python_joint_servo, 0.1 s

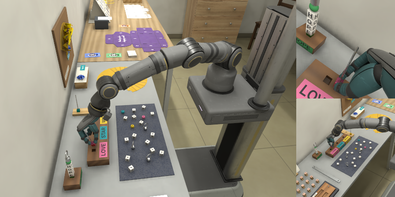R joints -32 67 -24 46 27 43 19, 639 259 55, -20 21 -96, 98 -3 -21, 3, tips 13 27 104, 13 48 105, 6 37 53. Torso joints 538. Camera 546 812 665, -15 -78 -60, -99 15 5
arm.servo_j([-0.559, 1.174, -0.418, 0.799, 0.474, 0.758, 0.323])
arm.gripper.move(0.003)
arm.move_thumb(0.013, 0.027, 0.104)
arm.move_index(0.013, 0.048, 0.105)
arm.move_middle(0.006, 0.037, 0.053)
torso.move(0.538)

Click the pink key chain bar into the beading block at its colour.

arm.servo_j([-0.557, 1.230, -0.423, 0.696, 0.471, 0.816, 0.372])
arm.gripper.move(0.000)
arm.move_thumb(0.014, 0.039, 0.101)
arm.move_index(0.015, 0.036, 0.101)
arm.move_middle(0.005, 0.037, 0.054)
